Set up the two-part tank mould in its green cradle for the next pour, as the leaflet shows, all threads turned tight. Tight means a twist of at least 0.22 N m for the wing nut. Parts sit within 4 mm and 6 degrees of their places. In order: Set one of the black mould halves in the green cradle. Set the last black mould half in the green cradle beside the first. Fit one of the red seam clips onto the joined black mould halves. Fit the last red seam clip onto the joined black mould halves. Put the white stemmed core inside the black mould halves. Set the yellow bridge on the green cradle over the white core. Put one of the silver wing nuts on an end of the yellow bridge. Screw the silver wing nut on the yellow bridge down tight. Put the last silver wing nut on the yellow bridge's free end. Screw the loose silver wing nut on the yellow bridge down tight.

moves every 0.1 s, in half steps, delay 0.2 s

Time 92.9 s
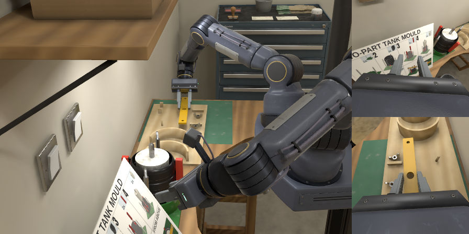C527 R504700661495568427400500507032e527612646 L493638429437557552563500578034e591575438

R488434427e499426444
R486440412e501426436
R484446409498502501500e508430438
R484448409
R483448405500502500500
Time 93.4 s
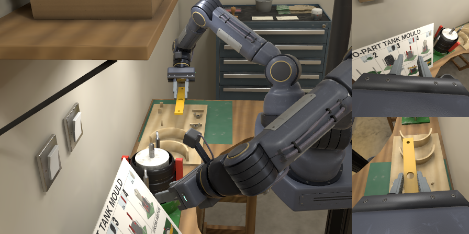C527 R500683642494568427400500508032e528592631 L493638429437557552563500578034e591575438

R483448405
R483446405
R484448407497502499500
R484448407e533454451
R484450409e534458453
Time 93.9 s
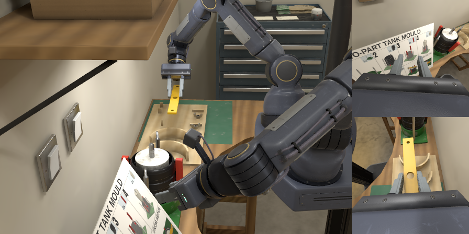C527 R494668613493568427400500510032e536575616 L493638429437557552563500578034e591575438

R483452405e538462457
R484456402500502500500e538468462
R484460402e534472463
R485468400e526480465
R483474396e520484465
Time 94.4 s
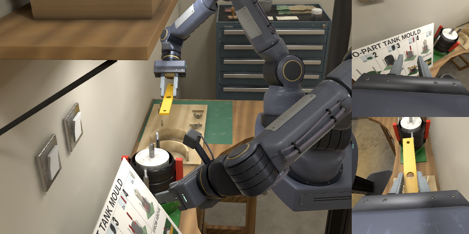C527 R489657587492568427401500511032e546566605 L493638429437557552563500578034e591575438

R486482397e513490464
R486486397e507494460
R485492395e500498459
R485496395e496502456
R486500397e493506455
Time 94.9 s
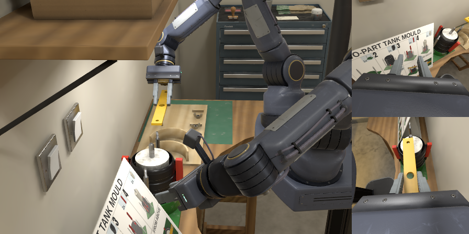C527 R485653561493568427401501511032e549563594 L493638429437557552563500578034e591575438

R486500397e492508451
R486500397e491510449
R487504401e489514450
R490512417e485516456
R493520440e484518463
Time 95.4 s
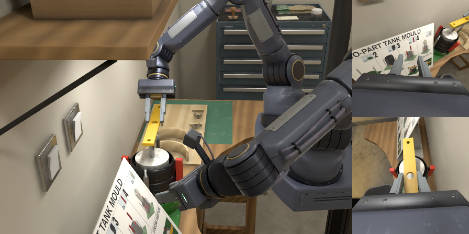C527 R480654532493568427401501511032e546566581 L493638429437557552563500578034e591575438

R496520467
R499516487
R500506500
hold
hold
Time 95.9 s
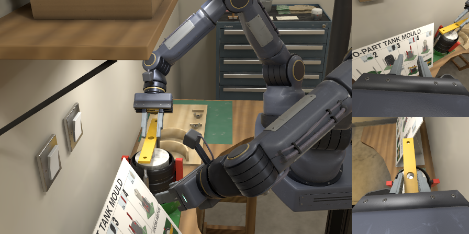C527 R479659523492568427401500511032e543569575 L493638429437557552563500578034e591575438

hold
hold
R502498506
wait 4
R503502501498502501500
R503508501
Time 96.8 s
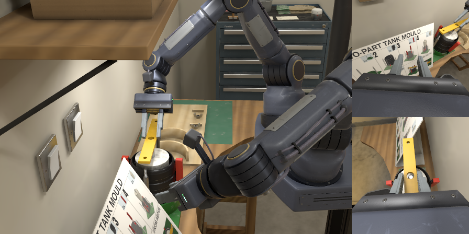C527 R479659523492568427401500511032e543569576 L493638429437557552563500578034e591575438

R501510502
R501510502
R503508501
R503508501
R503508501
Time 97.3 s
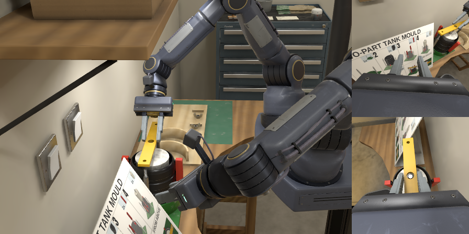C527 R479662523492568427401500512032e542570575 L493638429437557552563500578034e591575438

R502508504
R502508504
R502510504
R503510501
R503510501
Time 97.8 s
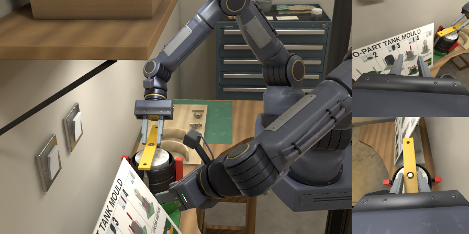C527 R479665523492568427401500512032e540571575 L493638429437557552563500578034e591575438

R503508501
R502508504
R502508504
R502508504
R503508501
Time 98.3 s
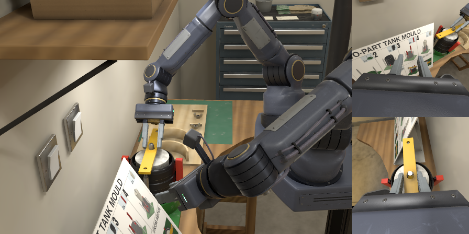C527 R479668523492567427401500512032e539573575 L493638429437557552563500578034e591575438

R503510501
R501510502
R502508504
R502506504
R503508501
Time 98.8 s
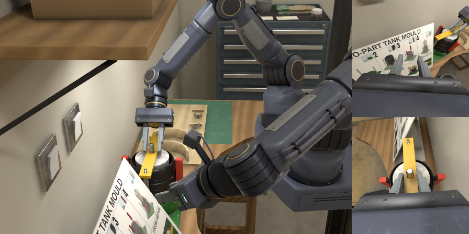C527 R479671523492568427401500512032e537574574 L493638429437557552563500578034e591575438

R503506501
hold
hold
R502498504500500500516
hold
hold
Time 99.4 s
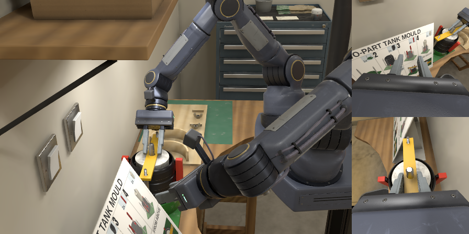C527 R479673523492568427401500512032e536575574 L493638429437557552563500578034e591575438

hold
hold
R502490506
R503478512
R506456524501500502500
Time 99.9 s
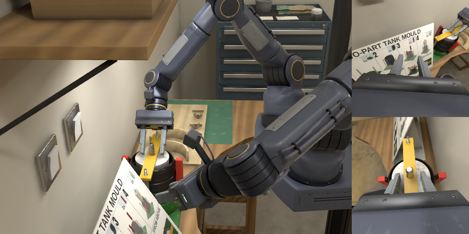C527 R479672523492568427401500512048e536574575 L493638429437557552563500578034e591575438

R509440535e536468517
R515436555504498500500
R520446572509496500500
R527466588512494502500
R534486599515492500500
